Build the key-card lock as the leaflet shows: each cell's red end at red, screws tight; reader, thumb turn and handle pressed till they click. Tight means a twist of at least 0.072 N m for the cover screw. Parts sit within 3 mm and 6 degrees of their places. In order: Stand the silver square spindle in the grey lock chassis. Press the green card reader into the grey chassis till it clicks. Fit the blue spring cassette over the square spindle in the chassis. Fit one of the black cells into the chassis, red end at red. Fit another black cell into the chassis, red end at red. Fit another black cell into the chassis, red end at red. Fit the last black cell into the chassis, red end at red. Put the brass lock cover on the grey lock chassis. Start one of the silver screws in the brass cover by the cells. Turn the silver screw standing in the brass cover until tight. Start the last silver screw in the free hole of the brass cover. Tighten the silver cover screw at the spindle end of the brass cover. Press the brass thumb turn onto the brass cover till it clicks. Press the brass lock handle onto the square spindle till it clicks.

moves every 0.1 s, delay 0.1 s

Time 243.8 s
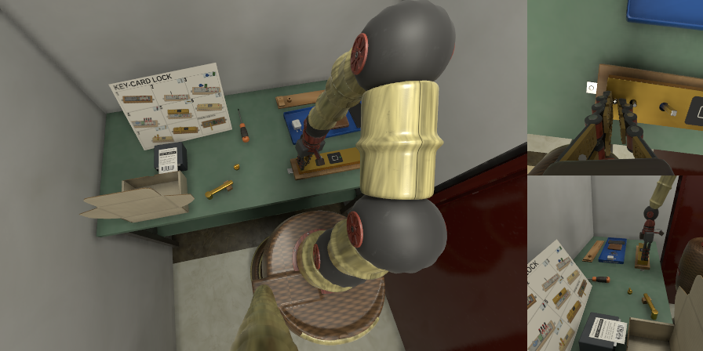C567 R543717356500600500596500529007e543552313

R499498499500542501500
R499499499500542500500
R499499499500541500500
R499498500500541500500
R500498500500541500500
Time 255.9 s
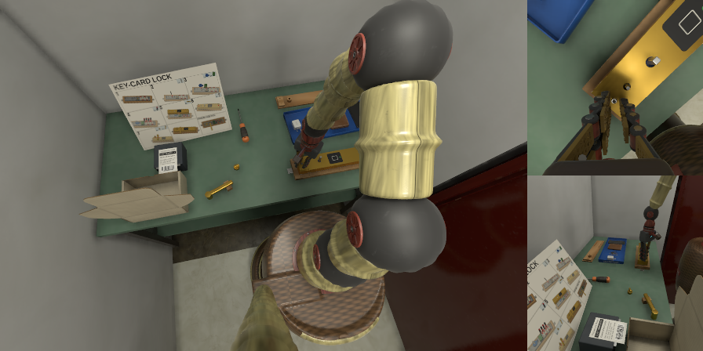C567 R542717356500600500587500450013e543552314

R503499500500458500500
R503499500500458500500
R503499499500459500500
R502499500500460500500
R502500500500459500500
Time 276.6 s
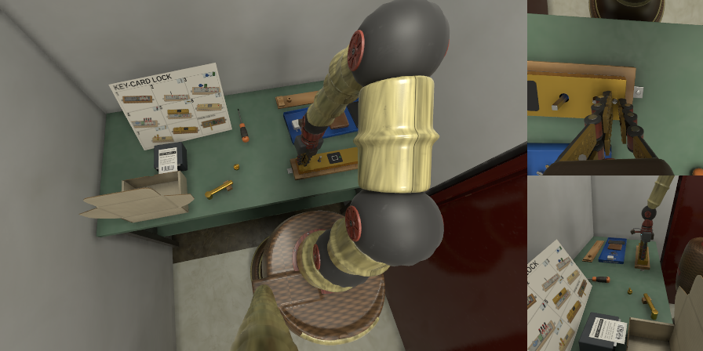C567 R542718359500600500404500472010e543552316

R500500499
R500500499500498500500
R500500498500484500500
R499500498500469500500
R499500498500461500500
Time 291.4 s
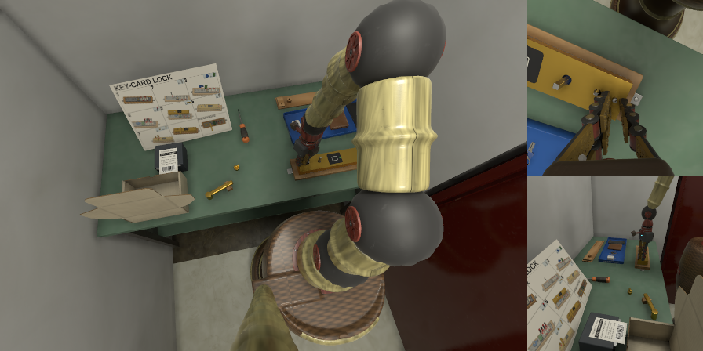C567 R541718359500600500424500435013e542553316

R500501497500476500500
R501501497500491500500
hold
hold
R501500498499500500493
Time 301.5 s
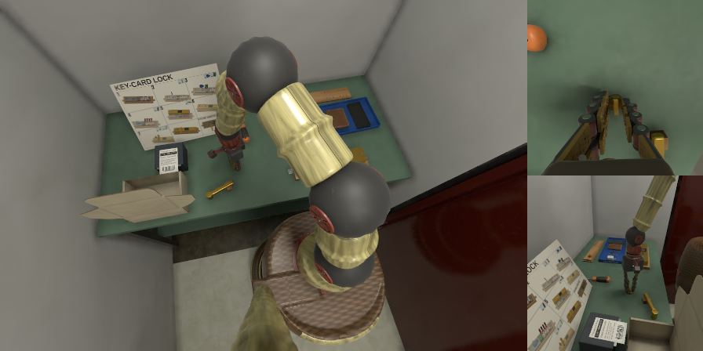C567 R472729360500600500547499412019e501567319

hold
R501500499500500500490
R501500499500500500490
R501500499500500500490
hold
hold
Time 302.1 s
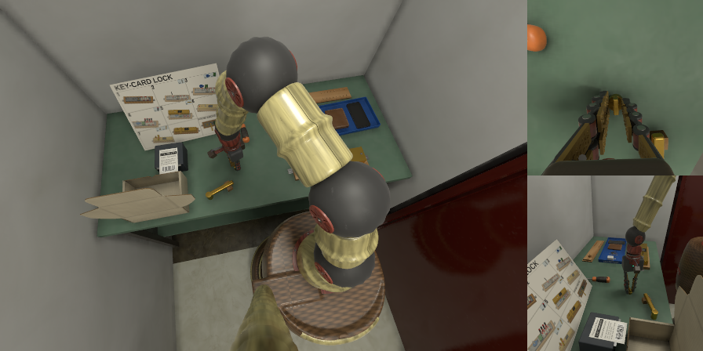C567 R472729361500600499547499412019e501567320

hold
R502500499501500500494
hold
hold
hold
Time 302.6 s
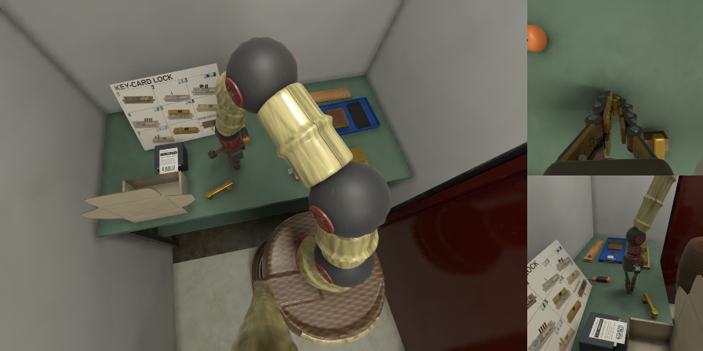C567 R472729361500600500547500412007e501567320

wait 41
R501497499
R501494499
R501488500
R501482499
R501472499
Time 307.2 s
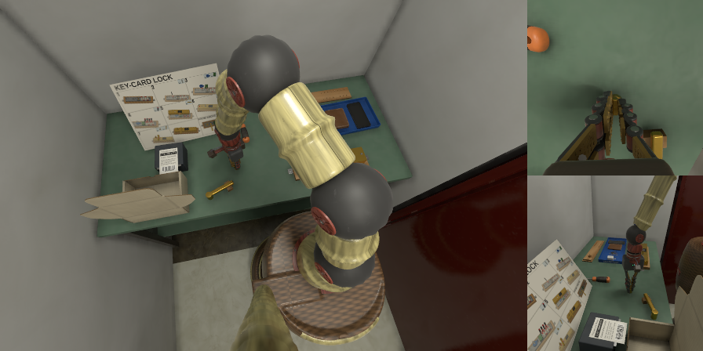C567 R472727360500600500547500412007e502565318

R501465498
R501466499
R501474499499500500500
R501486499
R501494500
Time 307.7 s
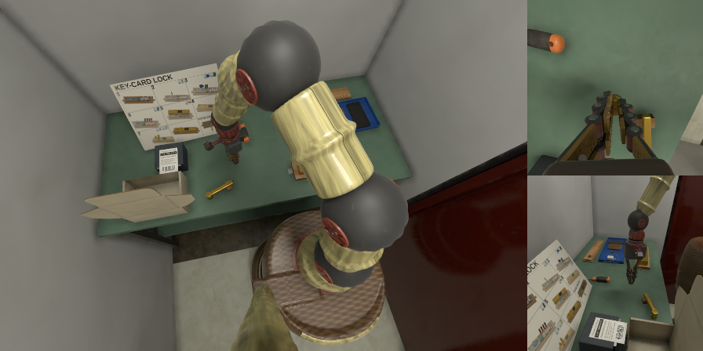C567 R472712361500600500547500412007e506556312

hold
hold
R502493499500498500500
R503486499501496501500
R508477500503493502500
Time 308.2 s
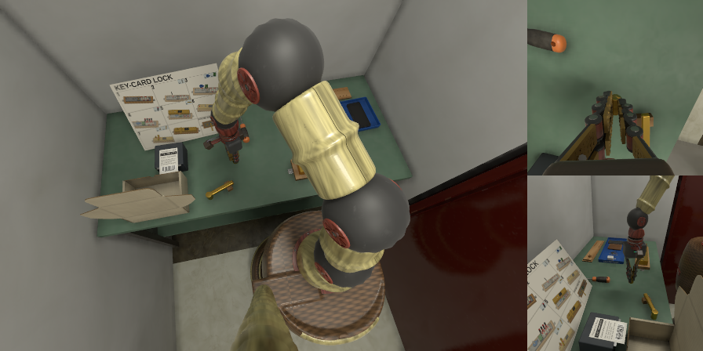C567 R472711360500600500549500413007e507555311

R515472499505490503500
R527476499508487504500
R537485500510486504500
R542494500509484502500
R543499501508483500500
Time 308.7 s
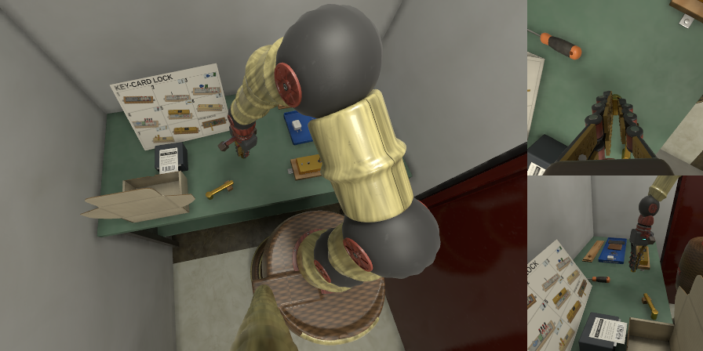C567 R484701361493599512565514426007e518546302

R544501501505482497500
R545499500503482495500
R544496500502482494500
R544494499502481494500
R544493499501481494500
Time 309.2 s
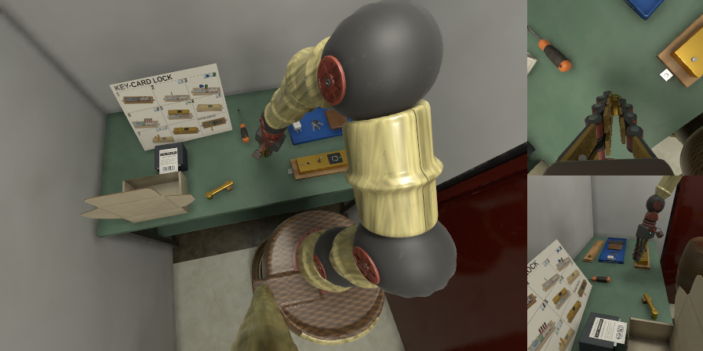C567 R506701361493598517587514452007e529543298

R543491500501482494500
R543489499501482494500
R543487500501482494500
R543485499498482494500
R542485499495482494500
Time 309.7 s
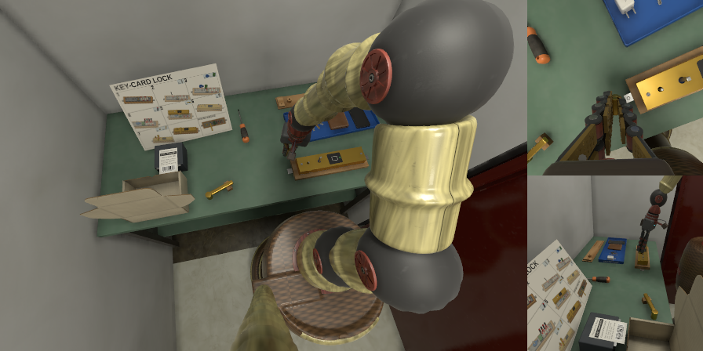C567 R528696361497599517598506484007e538539293

R540487500493484495500
R537492500492486496500
R531501500492488497500
R525511499493490498500
R516516499495492499500
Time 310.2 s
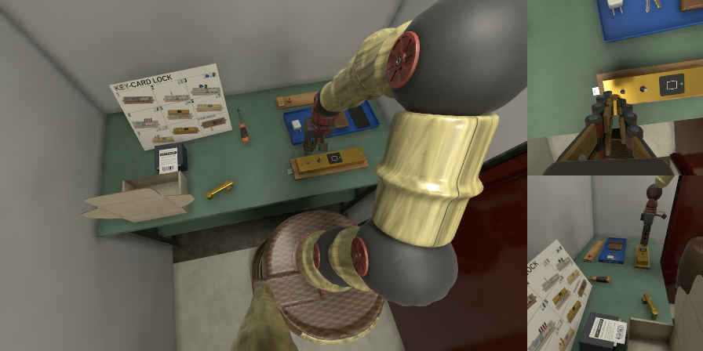C567 R546693360499600504600500510007e544538295

R508517499497494499500
R503512498499496499500
R501507498
R501502499501499500500
hold
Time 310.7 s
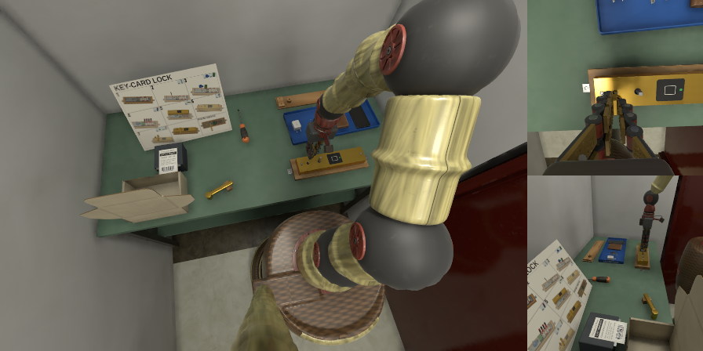C567 R549700360500600500598500518007e546542302

hold
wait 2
R500498499
R499498499
hold
hold
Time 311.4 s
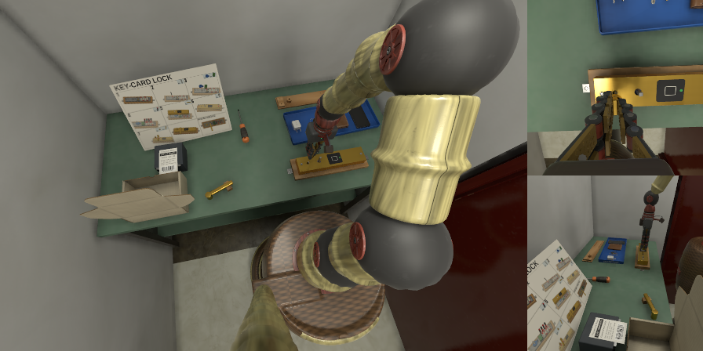C567 R549700360500600500598500518007e546542303

hold
R501501499
R501504499
R501510498
R501515498
R501518497
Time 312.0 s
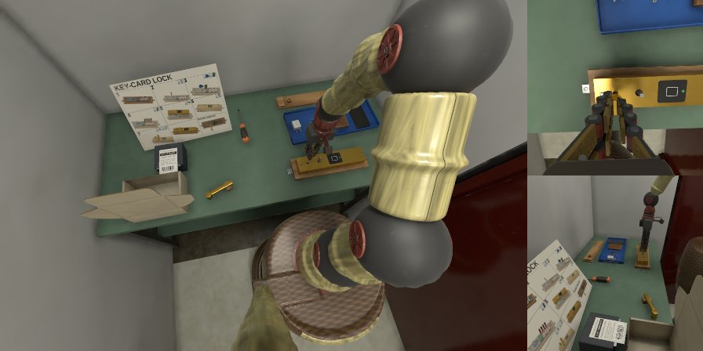C567 R549703360500600500598500518007e546544305

R501518497
R501517498
R501514498
R501511498
R500507499
